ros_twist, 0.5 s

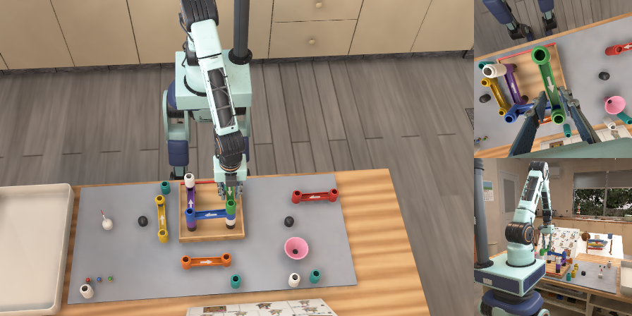R 466 64 175, 0 0 -100, -1 100 0, 33. Base. Camera 1231 16 1541, -55 5 -83, 7 100 1

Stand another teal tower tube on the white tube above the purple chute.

twist: {linear: {x: -0.031, y: -0.112, z: 0.087}, angular: {x: -0.01, y: 0.00, z: -0.38}}
gripper: {position: 0.053}
cmd_vel: {linear: {x: 0.000, y: 0.000}, angular: {z: 0.000}}
